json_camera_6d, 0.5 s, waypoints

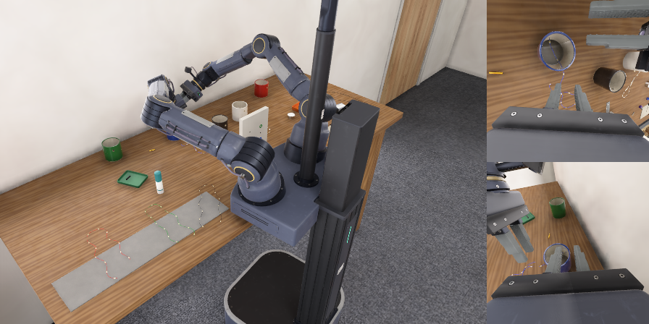R -303 -254 1772, -73 69 -4, -53 -52 67, 24. L -270 -172 1707, 26 56 79, 81 -57 14, 26. Base. Camera 1011, 1 -80 -61
{"right": {"position": [-0.303, -0.254, 1.772], "rotation": [-0.440, -0.513, -0.737, -0.529, -0.515, 0.674], "gripper": 0.024}, "left": {"position": [-0.270, -0.172, 1.707], "rotation": [-0.525, -0.601, 0.602, 0.811, -0.567, 0.141], "gripper": 0.026}, "base": [0.000, 0.000, 0.000]}

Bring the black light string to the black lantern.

{"right": {"position": [-0.302, -0.256, 1.771], "rotation": [-0.440, -0.514, -0.736, -0.528, -0.515, 0.675], "gripper": 0.023}, "left": {"position": [-0.339, -0.195, 1.686], "rotation": [-0.419, -0.830, 0.369, 0.878, -0.266, 0.398], "gripper": 0.026}, "base": [0.000, 0.000, 0.000]}
